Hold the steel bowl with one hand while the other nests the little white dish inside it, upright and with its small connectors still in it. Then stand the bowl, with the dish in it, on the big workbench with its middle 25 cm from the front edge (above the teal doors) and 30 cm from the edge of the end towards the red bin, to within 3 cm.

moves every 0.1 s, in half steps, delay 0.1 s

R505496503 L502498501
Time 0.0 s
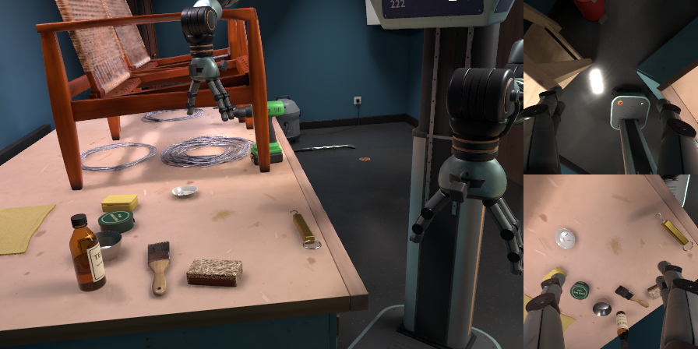C519 R463559548500600500576500436126t500425646i512574647m488574647e496471615 L576588402500600500424500565126t500575645i512426647m488426647e627540462

R505490503e500494500 L502492501
R505476503e500480500 L502480500e500480498
R505462503e500466500 L504464499e500464498
R505450503e500460502 L504452501e500456498
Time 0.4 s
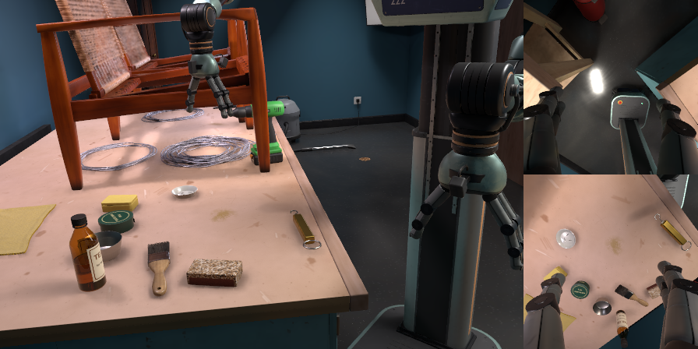C519 R463556548500600500576500436126t500425646i512574647m488574647e496469615 L576585402500600500424500565126t500575645i512426647m488426647e627539462

R505448505e500460502 L504450501e498454499
R505452505e500456500 L502456501e498454499
R503464505e498454499 L502466500e498460499
R503482503e498474499 L502482500e498478499
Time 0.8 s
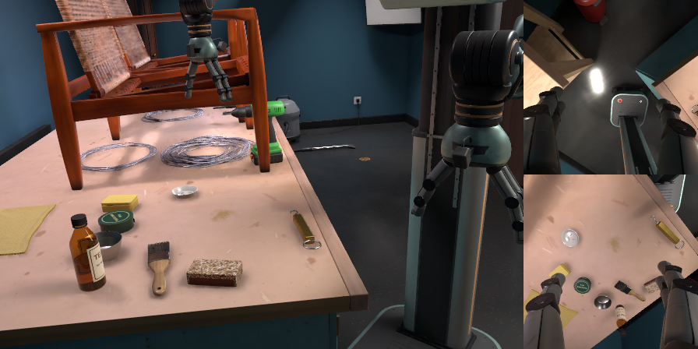C519 R463546548500600500577500436126t500425646i512574647m488574647e496460615 L576575402500600500424500565126t500575645i512426647m488426647e627529462

Re500490500
R504496501
hold
hold
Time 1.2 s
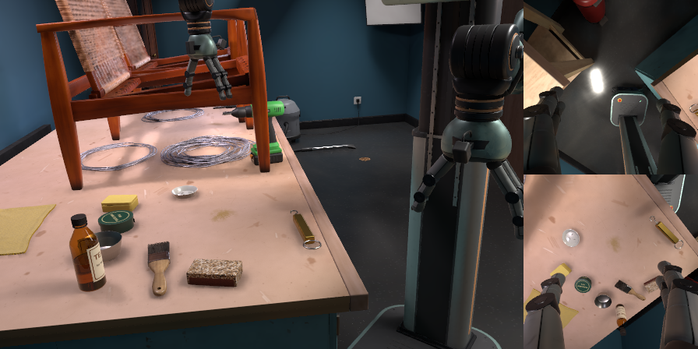C519 R463546548500600500576500436126t500425646i512574647m488574647e496457615 L576574402500600500424500565126t500575645i512426647m488426647e627526462

R512520516503510505500t500503500i500497500m500497500 L501502504499508502500t500497500i500504500m500504500
R519546530509520512500t500512500i500489500m500489500e503510503 L497506507499518504500t500488500i500512500m500512500
R528564541510526516500i500488500m500488500e500500498 L495510512498530509500t500488500i500512500m500512500
R535566545510526518500t500510499i500489499m500489499e497496497 L491516514496538511500t500490500i500511500m500511500
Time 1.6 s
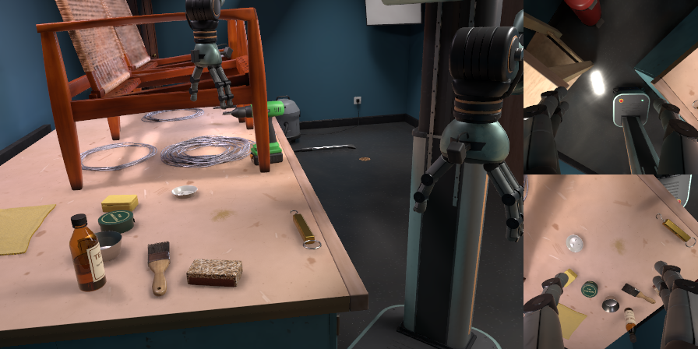C519 R465553552495600505570507429117t500433646i512566647m488566647e496459615 L575575403498600500430499571116t500568646i512434647m488434647e627527463

R550566546508524517500t500507499i500490499m500490499e509524510 L490522517495546514500t500493500i500511500m500511500
R561558543506522517500t500506500i500489500m500489500e525554529 L488522517495552514500t500494500i500511500m500511500
R574550544504520518500t500506500i500488500m500488500e522538526 L488522517493554514500t500494500i500511500m500511500
R582546542502518516500t500506500i500487500m500487500e527534529 L488522519491554514500t500494500i500511500m500511500
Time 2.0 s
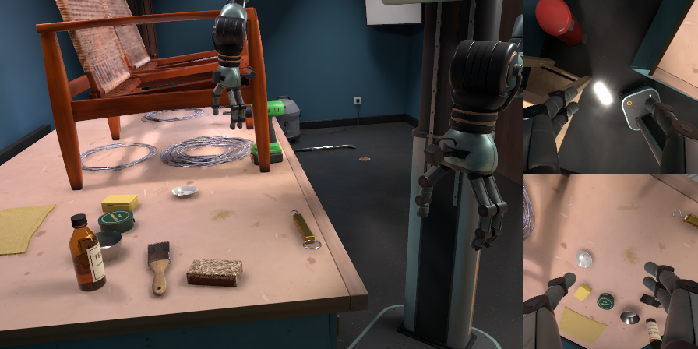C519 R476567562484598512554519418094t500442646i512553647m488553647e499464618 L571580406488599499460496592093t500558646i512447647m488447647e630529467

R581536540497520515500t500508500i500488500m500488500e524522523 L488522519491554514500t500493500i500511500m500511500
R581530538493524516500t500508500i500488500m500488500e529522528 L486524520492556516500t500492500i500511500m500511500
R573522532487526515500t500509500i500488500m500488500e529516528 L486524520492556516500t500491500i500512500m500512500
R564518528483528516500t500509500i500488500m500488500e541520535 L489524521491554514500t500491500i500512500m500512500
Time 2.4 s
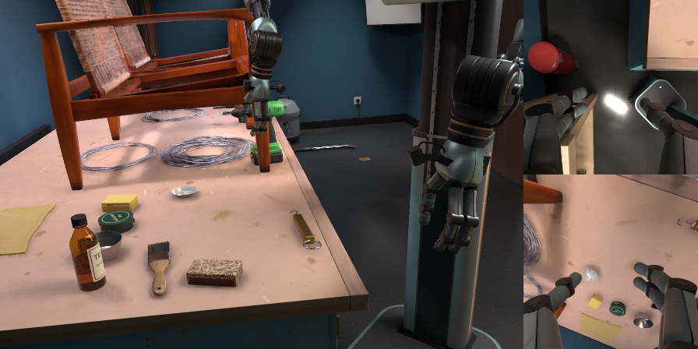C519 R493576570474596513538522410071t500451646i512539647m488539647e504469624 L568585411476597500501501600072t500550646i512460647m488460647e633531471

R550514521481530515500t500509500i500488500m500488500e546522537 L487524522489554515500t500491500i500512500m500512500
R538512514477534514500t500509500i500488500m500488500e554526539 L487524524489554515500t500491500i500512500m500512500
R522512507474534512500t500512500i500488500m500488500 L487522524488554517500t500489500i500512500m500512500
R509514502474534512500t500512500i500495500m500495500 L489522523488554517500t500488500i500506500m500506500
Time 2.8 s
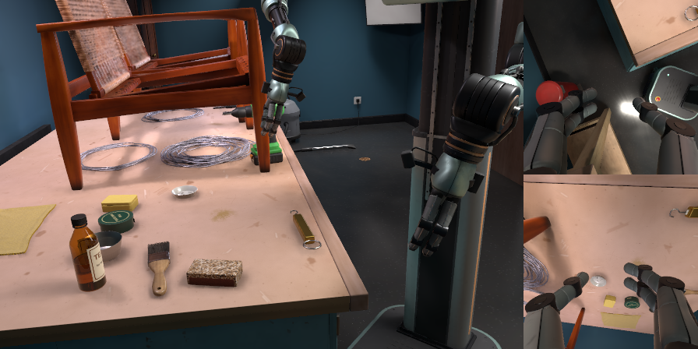C519 R502579573466594504513509401046t500462646i512525647m488525647e514474632 L564591416466594504540510591047t500539646i512474647m488474647e635533474

R492518500476538512500t500512500i500495500m500495500 L489524523487554515500t500487500i500505500m500505500
R479522497476540512500t500512500 L487522524488552517500t500487500
R463528499476544510500t500503499i500496499m500496499 L488522526488552517500t500493498i500508498m500508498
R452532499475546508500t500512496i500489497m500489497 L489522525486554518500t500497500i500501500m500501500
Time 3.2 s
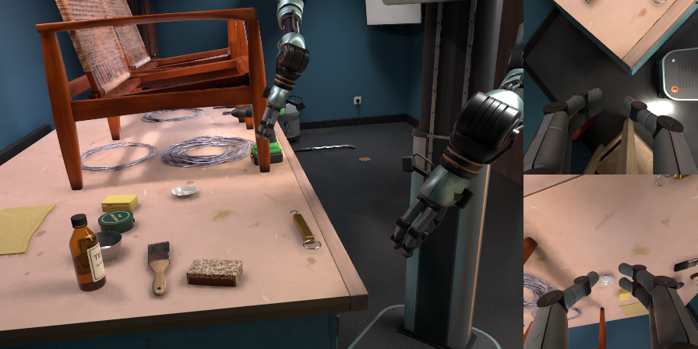C519 R499584573458591499484491402025t500476646i512519647m488519647e529483638 L561596421458590511570525567026t500524646i512480647m488480647e637533475

R444534499473548506500t500503500i500499500m500499500 L488522526486554518500t500498500
R437536503472550504500t500510497i500494498m500494498 L489522525484552518500
R433538505474550504500t500498502i500505502m500505502 L490520527484550518500t500498500
R432538506474550504500t500499501i500504501m500504501 L490522529484552518500
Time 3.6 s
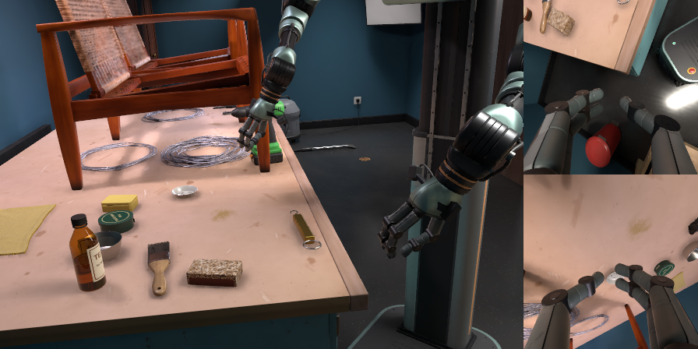C519 R485592573454589497450472418012t500484643i512513645m488513645e535492636 L558601427452586519586541531022t500521646i512481647m488481647e637533475

R432536510474550504500t500497502 L490520527484552520500
R433536512476550504500 L490520529484552520500
R438536515476550504500 L492520529482550521500
R439536521476550504500 L492520529482550521500
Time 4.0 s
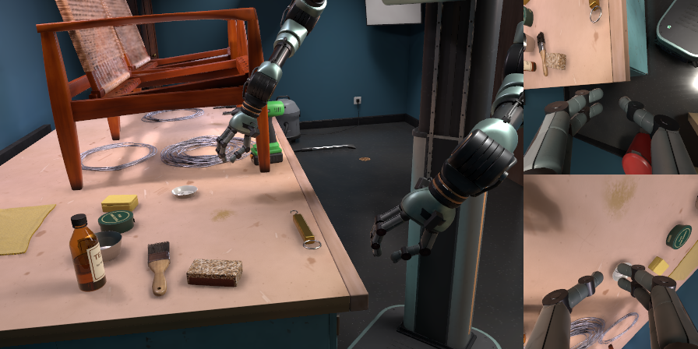C519 R470601576451587499425457449019t500481645i512517646m488517646e536503630 L555606434449581528583555492022t500520646i512481647m488481647e635533474

R444534525478548501500 L492518527484546520500
R449532526478546501500 L493516524486542518500
R459528526480542503500 L496512519489530513500
R468522522484536502500 L499504513494520510500
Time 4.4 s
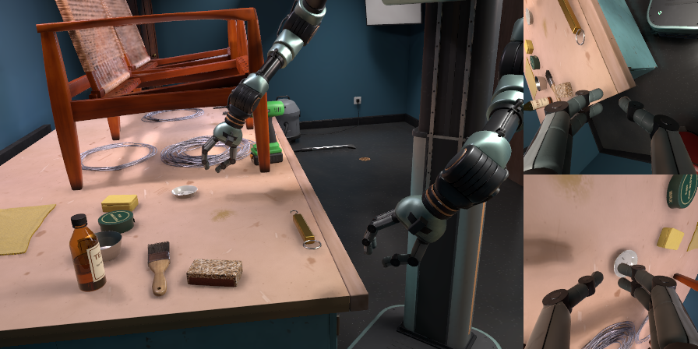C519 R457609581450587502414451487020t500481645i512518646m488518646e535510623 L553610439448578536566563460022t500520646i512481647m488481647e632531472

R477516518488526501500 L501500506497510505500
R487510513492518502500
R496504507496510501500
R499500504
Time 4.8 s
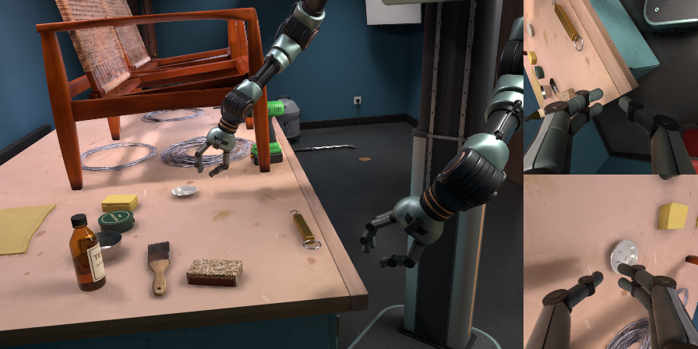C519 R453613585450587504414450507020t500481645i512518646m488518646e533513619 L553611440448577538562564455022t500520646i512481647m488481647e631531471

hold
R502496500500500502500
hold
hold
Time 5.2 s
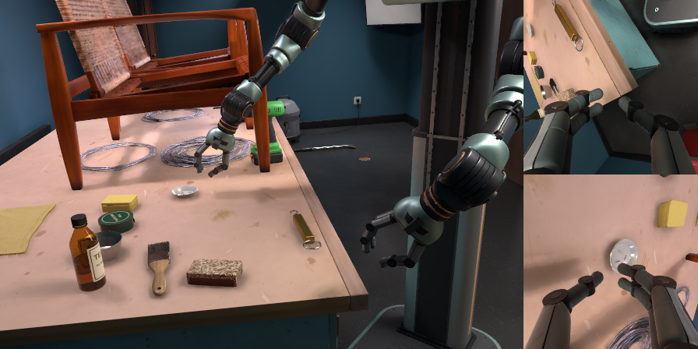C519 R452613585450586504414450508020t500481645i512518646m488518646e533513618 L553611440448577538562564455022t500520646i512481647m488481647e631531471

hold
hold
L504498501
R504496501
L504498501
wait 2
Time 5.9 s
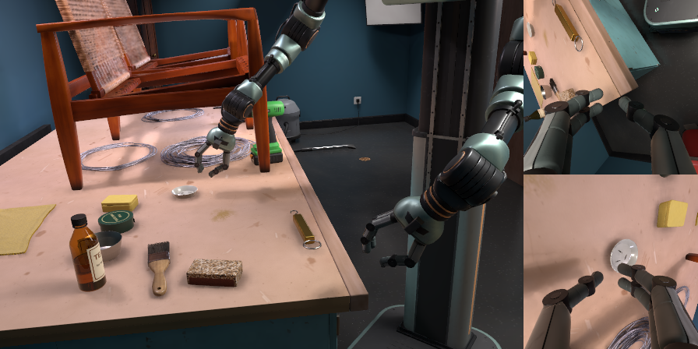C519 R453613585450586504414450508020t500481645i512518646m488518646e533513619 L553611440448577538562564455022t500520646i512481647m488481647e631531472

hold
R496508501
R486522501
R478538501
R474544502 L502498500
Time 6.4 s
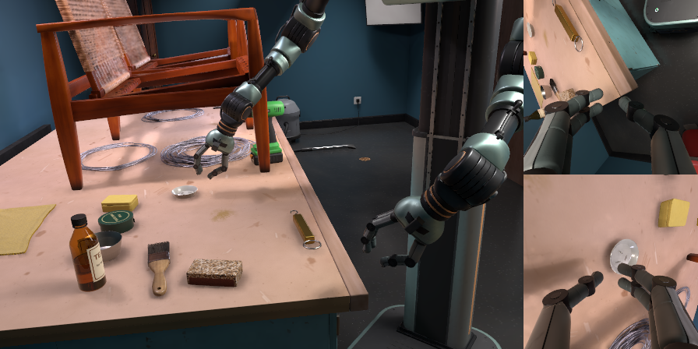C519 R451615585450586504414450508020t500481645i512518646m488518646e533515616 L553611440448577538562564455022t500520646i512481647m488481647e631531472

R474544502
R476538504
R482530502
R488520501
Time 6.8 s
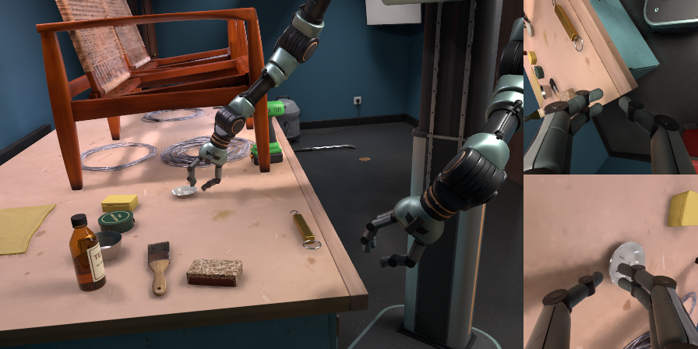C519 R445625586450586504414450508020t500481645i512518646m488518646e530522604 L553611440448577538562564455022t500520646i512481647m488481647e631531472

R494508501
hold
hold
hold
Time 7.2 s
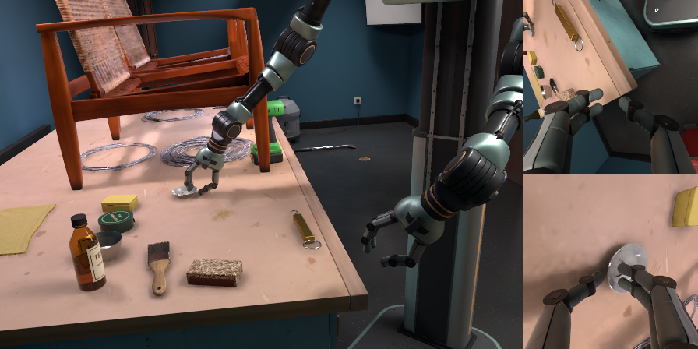C519 R443628586450586504414450508018t500482645i512518646m488518646e528523599 L553611440448577538562564455022t500520646i512481647m488481647e632531472

R502502501t500504501i500495500m500495500
hold
R502502500t500504501i500495500m500495500
R502502500t500504500i500495500m500495500
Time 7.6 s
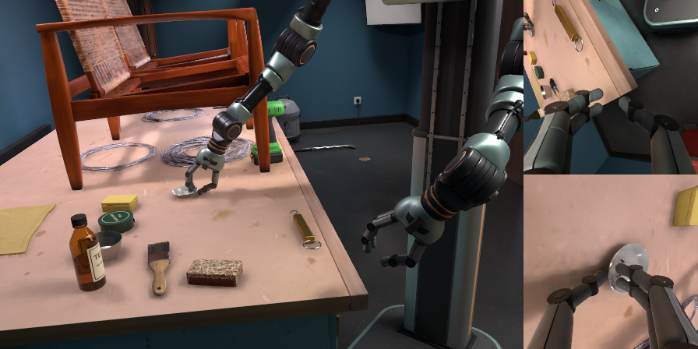C519 R443628586450586504414450508010t500486645i512514647m488514647e528523599 L553611440448577538562564455022t500520646i512481647m488481647e631531472

Rt500505500i500495500m500495500
Rt500504500i500495500m500495500
Rt500504500i500495500m500499500
Rt500503499i500497499m500497499
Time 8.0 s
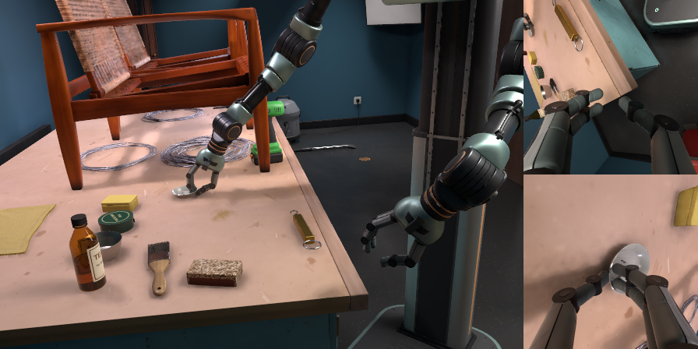C519 R443629586450586504414450508002t500491646i512510647m488510647e528523598 L553611440448577538562564455022t500520646i512481647m488481647e631531472

Rt500508495i500493496m500493496
Rt500514492i500489494m500488494
R502496500t500514492i500488494m500488494
R504482501499500506500t500514493i500489495m500489495
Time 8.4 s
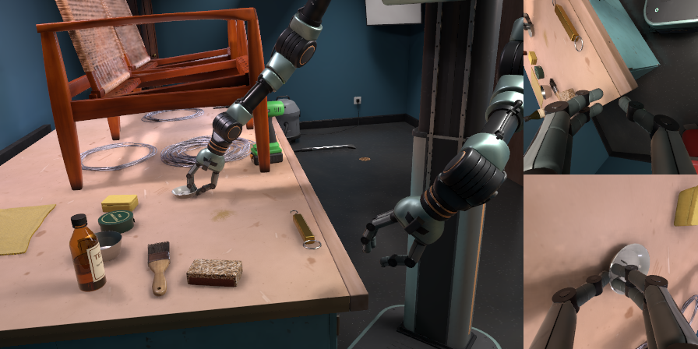C519 R443629586450586504414450508000t500492645i512509646m488509646e528523598 L553611440448577538562564455022t500520646i512481647m488481647e631531472

R510468500501500514500m500489496
R520458489502494518500
R527454473500486518500
R532464453499476513500
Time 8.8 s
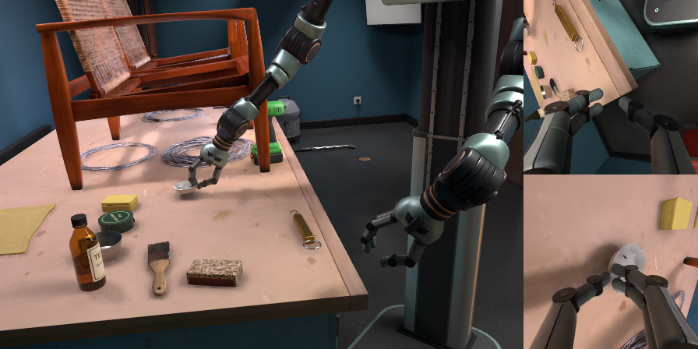C519 R445622584442581504419442505000t500492644i512509646m488509646e533522605 L553610440448577538562564455022t500520646i512481647m488481647e632531472

R534480436499468504500
R536490428500464500500
R540490425500462500500
R545488422500462500500
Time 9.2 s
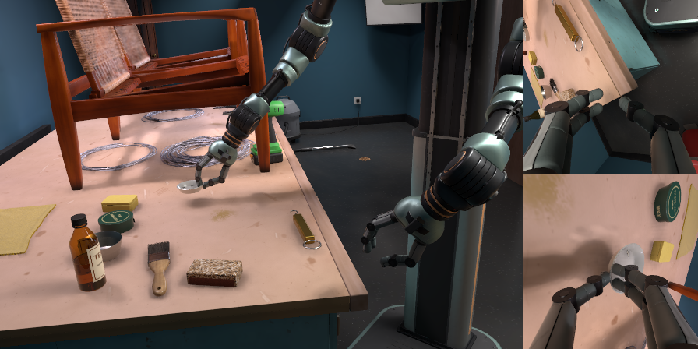C519 R452618570440579489422439486000t500492644i512509646m488509646e538522610 L553611440448577538562564455022t500520646i512481647m488481647e631531472

R547488421500462500500
R549488421500462500500
R549488419498462500500
R551490418498462500500
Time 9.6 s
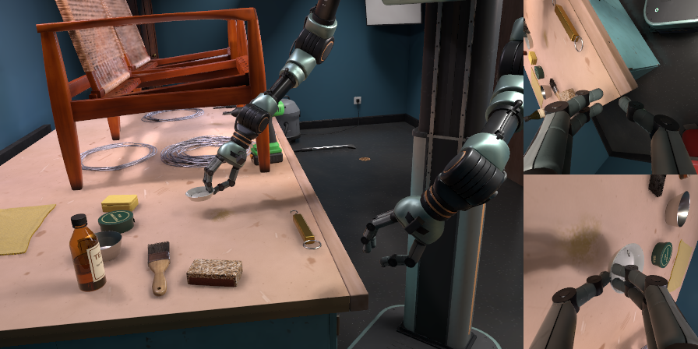C519 R462616552445579473429439464000t500492644i512509646m488509646e543523610 L553610440448577538562564455022t500520646i512481647m488481647e631531472

R551492420500462500500
R550492425500464500500
R552492422500462500500
R549494427500462500500
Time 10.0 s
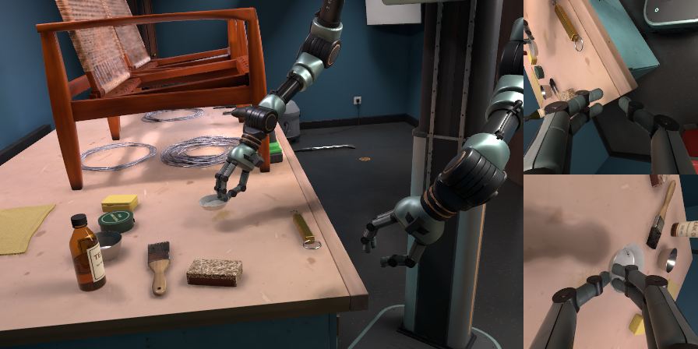C519 R473615534455579459442439446000t500492644i512509646m488509646e548527606 L553611440448577538562564455022t500520646i512481647m488481647e631531472

R548496431500462500500
R546498434498462500500
R545498438498462500500
R544498440500462500500
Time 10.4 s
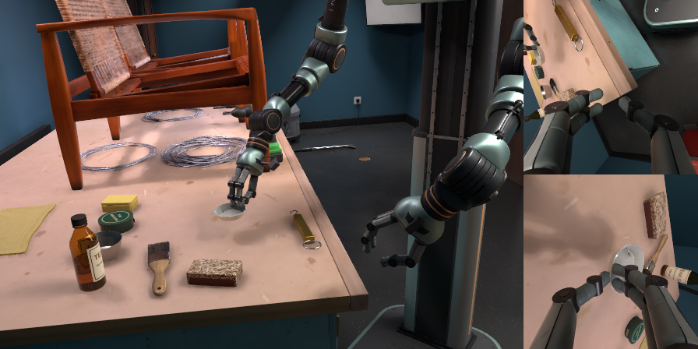C519 R482615518468579448459439433000t500492644i512509646m488509646e551530599 L553611440448577538562564455022t500520646i512481647m488481647e631531472

R542498441500462500500
R540500443500462500500
R539502446500462500500
R537500448500462500500
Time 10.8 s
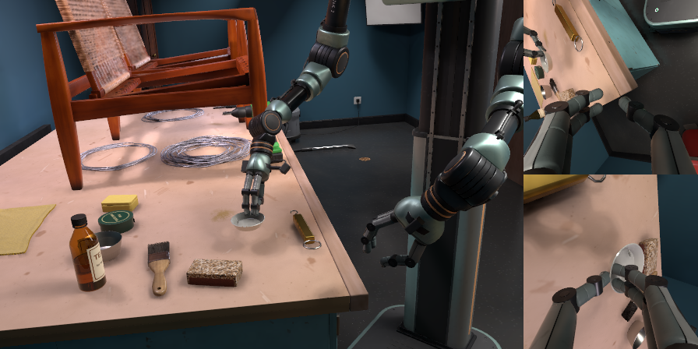C519 R492615505484579441480439424000t500492644i512509646m488509646e551533591 L553611440448577538562564455022t500520646i512481647m488481647e631531472

R538500450500462500500
R536500452500462498500
R536502452500462498500
R536502452500464500500
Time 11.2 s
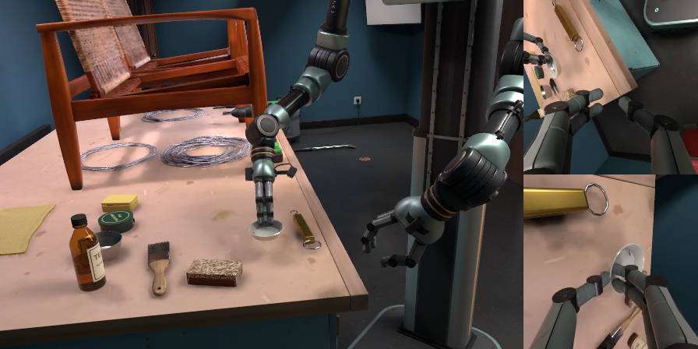C519 R499616494501579439502439421000t500492644i512509646m488509646e550535582 L553611440448577538562564455022t500520646i512481647m488481647e631531472

R536502452500462500500
R536500452500462500500
R535500455500464500500
R537500456500464500500
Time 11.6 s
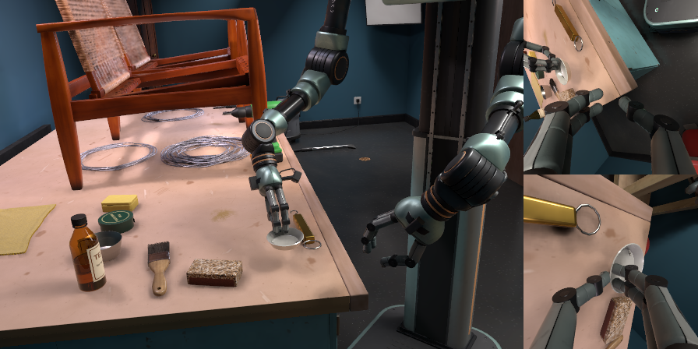C519 R507617483518579442524439425000t500492644i512509646m488509646e547535570 L553611440448577538562564455022t500520646i512481647m488481647e632531472

R537500456500462500500
R539500456500462500500
R541498455500464500500
R546498452500466500500
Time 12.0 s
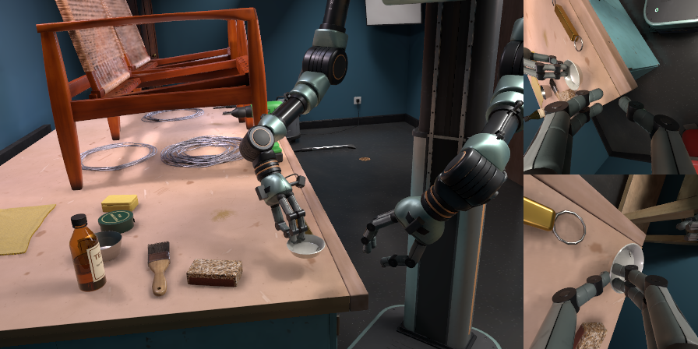C519 R516618473534579449544439435000t500492644i512509646m488509646e544534557 L553611440448577538562564455022t500520646i512481647m488481647e632531472

R552498451500470500500
R556496450500480500500
R557496454
R549496462500498500500
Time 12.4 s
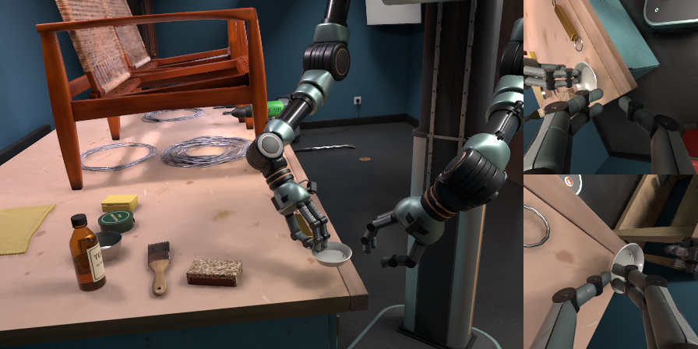C519 R527618462543579456556439444000t500492644i512509646m488509646e543530543 L553611440448577538562564455022t500520646i512481647m488481647e632531472

R537498475
R520498487t500513494m500488494
R507498496
R500496500500500500500
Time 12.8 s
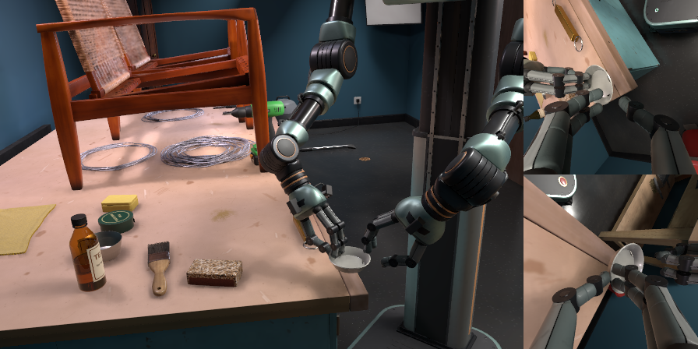C519 R534618457543579456556439444000t500492644i512509646m488508646e547529539 L553611440448577538562564455022t500520646i512481647m488481647e632531472

hold
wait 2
R502498501
L500500502
L497508507502500501500
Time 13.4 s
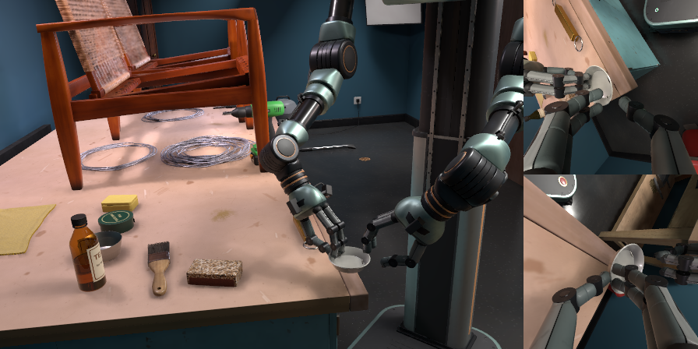C519 R533618457543579457556439444000t500492644i512509646m488508646e547529538 L553611440448577538562564455022t500520646i512481647m488481647e632531472

L493518512503500503500
L489524515503500503500
L485526516502500501500
L487522513
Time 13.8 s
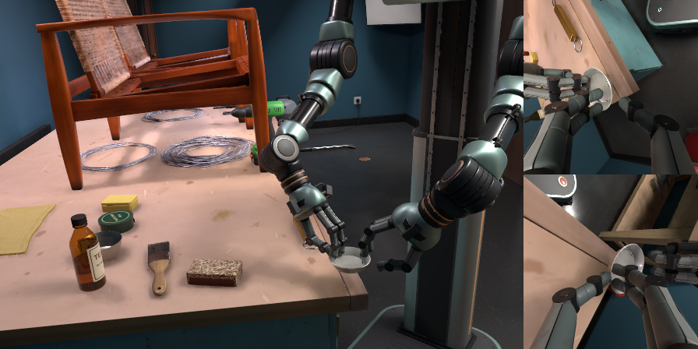C519 R533618457543579457556439444000t500492644i512509646m488508646e547529538 L552614442447575540561566456022t500520646i512481647m488481647e629530470

L488516511
L494508508500500500500
hold
hold
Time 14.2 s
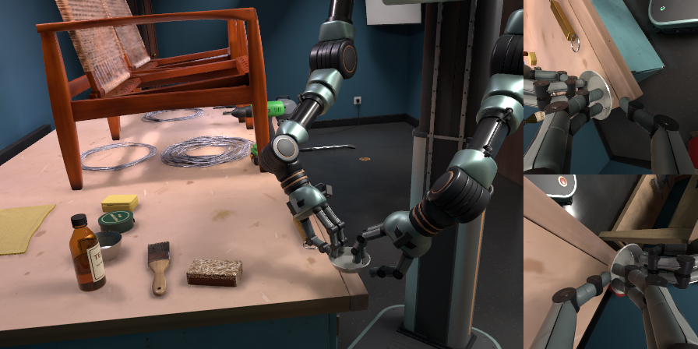C519 R533618457543579457556439444000t500492644i512509646m488508646e547529538 L549618444447575540561566456022t500520646i512481647m488481647e625527467

L502496501
hold
Lt500495500i500505500m500505500
Li500506500m500506500
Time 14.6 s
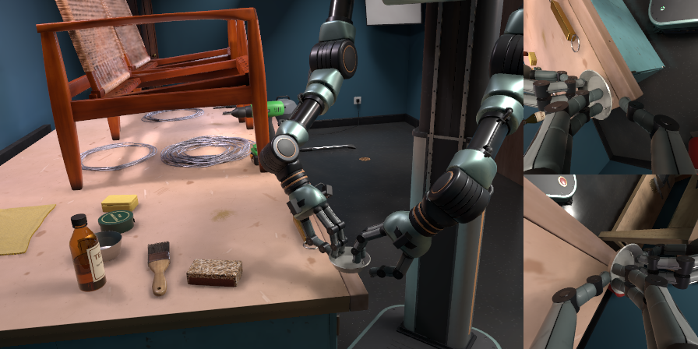C519 R534618457543579457556439444000t500492644i512509646m488508646e547529538 L549618444447575540561566456022t500520646i512481647m488481647e625528467

Lt500494500
Lt500494500i500506500m500506500
Lt500494500i500506500m500506500
Lt500494500i500506500m500506500
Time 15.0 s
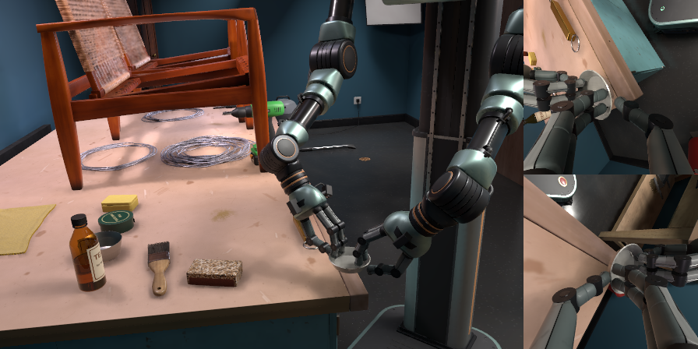C519 R533618457543579457556439444000t500492644i512509646m488508646e547529538 L549618444447575540561566456007t500513646i512488647m488488647e625528467

Lt500494500i500506500m500506500
Lt500497499i500503499m500503499
Lt500491495i500508496m500507496
Lt500486492i500512494m500511494
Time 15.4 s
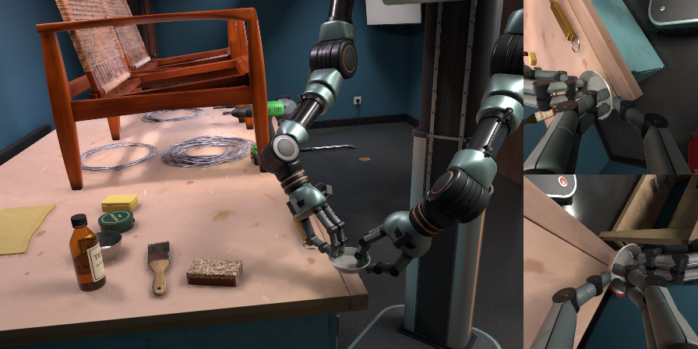C519 R533618457543579457556439444000t500492644i512509646m488508646e547529538 L549618444447575540561566456001t500510646i512491648m488492648e625528467

Lt500484491i500513493m500512494
Li500514494
Lm500512495
Lt500485493
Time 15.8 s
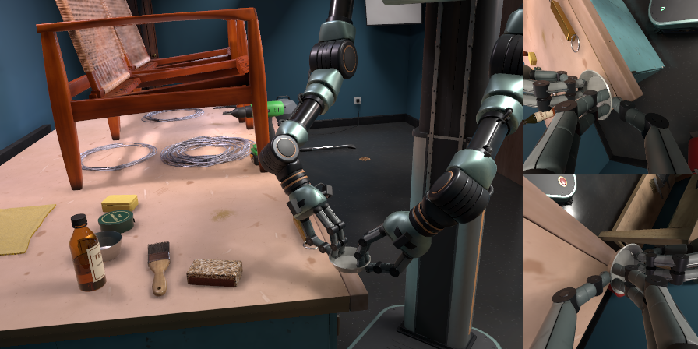C519 R534618457543579457556439444000t500492644i512509646m488508646e547529538 L549618444447575540561566456000t500508645i512492647m488493646e625528467

hold
hold
hold
hold
hold
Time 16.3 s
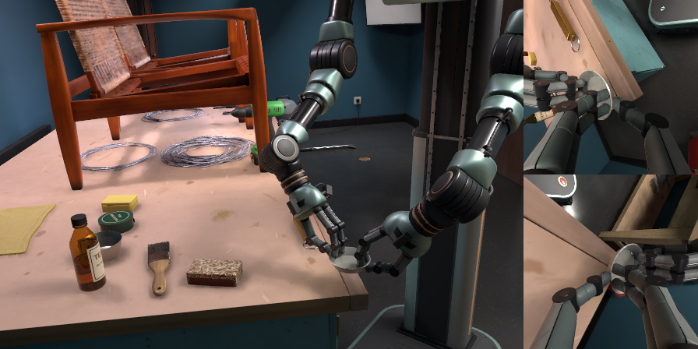C519 R533618457543579456556439444000t500492644i512509646m488508646e547529538 L549618444447575540561566456000t500509645i512492647m488493647e625528467

L501496504
hold
hold
hold
